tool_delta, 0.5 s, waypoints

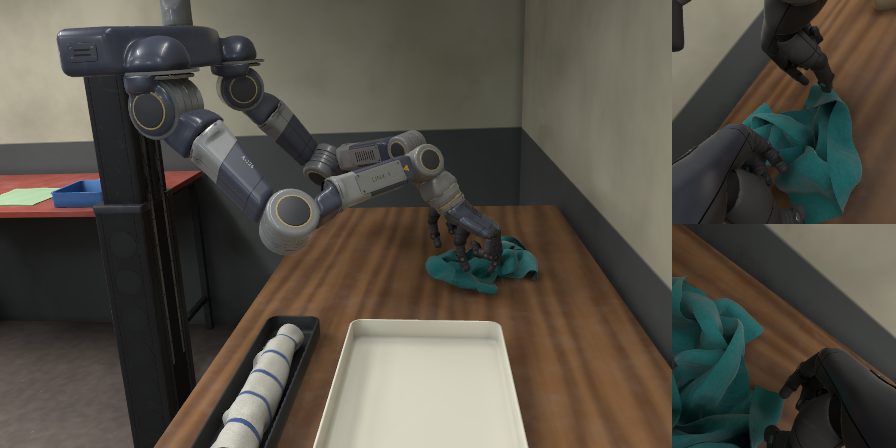R 261 447 1166, -2 100 0, 97 2 -25, 18, tips 15 24 124, 15 71 125, 6 43 74, -10 40 66, -21 39 60. L 227 447 1312, -1 100 1, -81 -1 59, 22, tips 15 -21 124, 15 -73 125, 6 -44 74, -10 -41 66, -21 -39 60. Base. Camera 1351, -2 28 96, 100 6 0

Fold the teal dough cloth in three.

R501504537499500501501t500499500i500500501m500501500l500500499 L502497536501500501499t500500500i500500500m500500500r500500500l500500500 B500500500
